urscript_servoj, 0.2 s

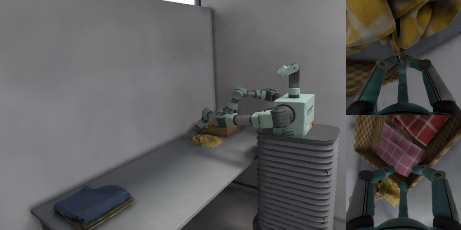R joints 89 45 -77 100 -143 104 22, 607 -252 933, 44 0 -90, -90 2 -44, 44, tips 0 -30 147, 26 15 147, -26 15 146. L joints 80 -1 -78 42 -138 66 99, 766 -31 839, 56 -21 -80, 34 94 -1, 0, tips 0 7 148, 5 -7 148, -5 -6 148. Torso joints 268. Base. Camera -371 1634 1492, 63 -74 -24, -78 -63 -8
servoj([1.5456, 0.7933, -1.3523, 1.7520, -2.4897, 1.8134, 0.3821]) # right
rq_move(176) # right
set_thumb([0.000, -0.030, 0.147]) # right
set_index([0.026, 0.015, 0.147]) # right
set_middle([-0.026, 0.015, 0.146]) # right
servoj([1.3999, -0.0118, -1.3674, 0.7327, -2.4150, 1.1459, 1.7212]) # left
rq_move(255) # left
set_thumb([0.000, 0.007, 0.148]) # left
set_index([0.005, -0.007, 0.148]) # left
set_middle([-0.005, -0.006, 0.148]) # left
set_torso([0.268])
set_base([0.000, 0.000, 0.0000])

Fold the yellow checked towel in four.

servoj([1.5516, 0.7737, -1.3545, 1.7272, -2.4817, 1.8274, 0.3840]) # right
servoj([1.4240, 0.0110, -1.3597, 0.7652, -2.3976, 1.1757, 1.7132]) # left
rq_move(157) # left
set_thumb([0.000, -0.029, 0.119]) # left
set_index([-0.033, 0.019, 0.104]) # left
set_middle([0.033, 0.019, 0.104]) # left
